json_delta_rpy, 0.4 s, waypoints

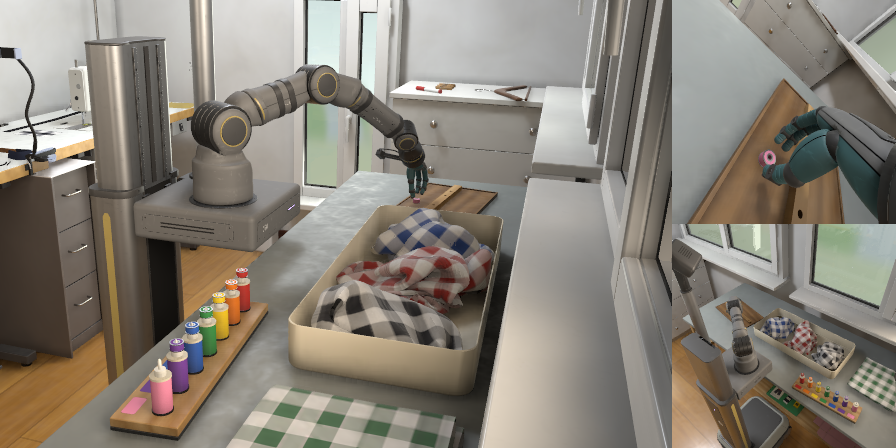R 393 539 40, 1 5 -100, 27 96 5, 29, tips 13 19 105, 20 60 105, 5 60 106. Base. Camera 724 -1328 580, -27 91 -32, 95 30 2

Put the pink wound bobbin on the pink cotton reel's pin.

{"arm": {"position": {"x": 1.9, "y": 1.8, "z": -19.4}, "rotation": {"roll": 0.4, "pitch": 0.2, "yaw": 0.0}, "thumb": {"thumb_x": 0.1, "thumb_y": -0.2, "thumb_z": 0.0}, "middle": {"middle_x": 0.0, "middle_y": -0.8, "middle_z": -0.1}}, "base": {"forward": 0.0, "left": 0.1, "turn_left": 0.0}}
